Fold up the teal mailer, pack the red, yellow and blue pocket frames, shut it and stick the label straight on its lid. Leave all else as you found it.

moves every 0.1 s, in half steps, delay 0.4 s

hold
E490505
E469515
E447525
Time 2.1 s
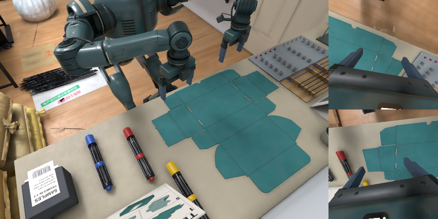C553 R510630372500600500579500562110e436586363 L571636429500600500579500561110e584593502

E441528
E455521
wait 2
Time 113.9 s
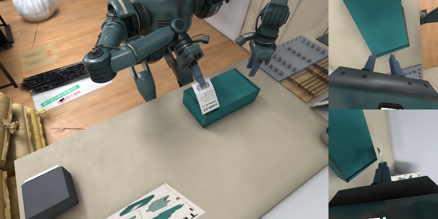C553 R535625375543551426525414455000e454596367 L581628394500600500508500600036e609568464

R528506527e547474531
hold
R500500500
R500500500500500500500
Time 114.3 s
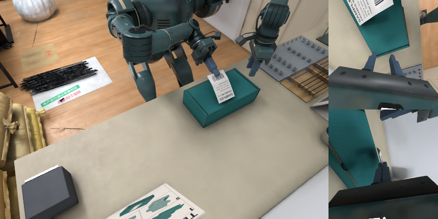C553 R551628389545540421520409465000e482583375 L581628394500600500508500600036e609567464

R500500500
R500502500 L497500498
R500516500e508494507 L484504491
R498530503e515488513 L470508481
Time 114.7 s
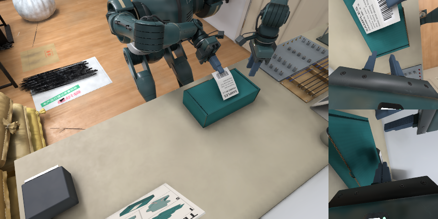C553 R554629393547538420519407467000e488580380 L581628394500600500508500600036e609567464

R496536507e523486520 L457510474500502500500
R493536512e525488521 L449510469
R495534513e527488525 L445516467
R496534511e527488525 L445524467
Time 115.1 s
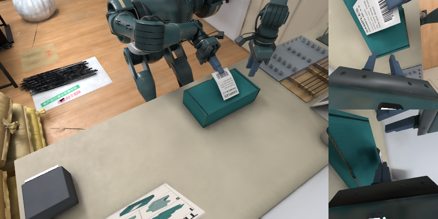C553 R554630393546538420519407467000e489579380 L580628393500600500508500600036e609567463

R496530507e523494520 L454534472
R495524504e517498514 L463542479
R499514502e509500508 L476542486
Re504500505 L484536491
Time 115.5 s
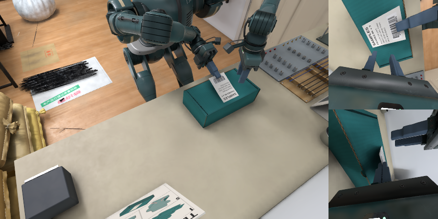C553 R553638395546538420519407467000e495577385 L569631387500600500509500600036e602568454

L491530495
L498524499
L500518500
R499500502500502500510 L500514500
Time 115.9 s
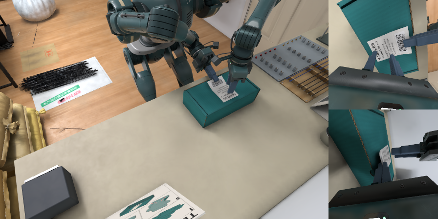C553 R552643396547538420519407467000e499576388 L561639382500600500509500600036e597571447

R500496500500502500509 L500514500
R498494503
R493494512e504490509
R487494523e511484518
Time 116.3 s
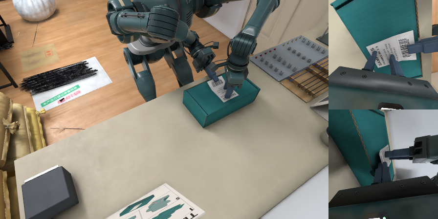C553 R552643396546538420519407467000e499576388 L560644381500600500509500600037e597574445

R487494523e512482520
R485494519502500501503e506482515
R474494501510500506500e473480487
R457492478521500512505e431474463
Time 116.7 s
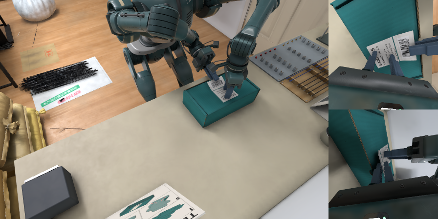C553 R552642397546538420519407467008e499575389 L560644381500600499509501600036e597574445

R441492458526500515500
R431490447526500515504
R423488441526500515500
R424488439524500514503
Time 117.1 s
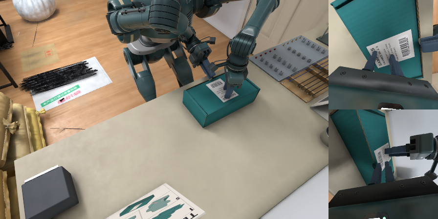C553 R547641401545541421521409464011e498571391 L560644381500600499509501600036e597574445

R431488436523500513500e340496486
R437486428525500512503e345508502
R446486421525500512500e363518510
R453488416523500513504 L502508501
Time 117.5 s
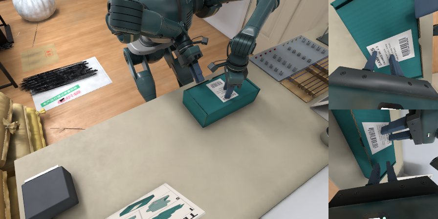C553 R533639390539561431530420448018e469565379 L560644381500600499509501600036e597574445

R456488415522500515500 L501496503
R458490419520500514500 L498482508
R465488432517500510500 L487472523
R470490447514500508500 L478474538
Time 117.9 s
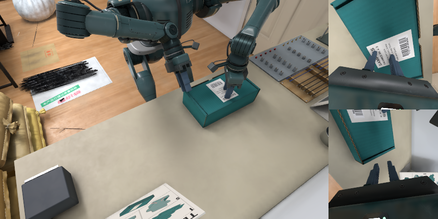C553 R519636374533576444538435434024e436567378 L560644381500600499509501600036e597574445

R482496471 L474488545
R494500490501500503500 L476498542
L484514528
R502500501500500500500 L493526512
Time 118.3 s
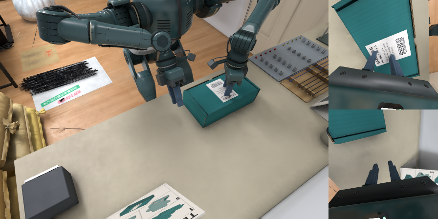C553 R510633357525586457543450425028e422572380 L559641383500600500509500600036e597572447

L498530503e499506497
Re501494503 L499524502
L500512500
hold
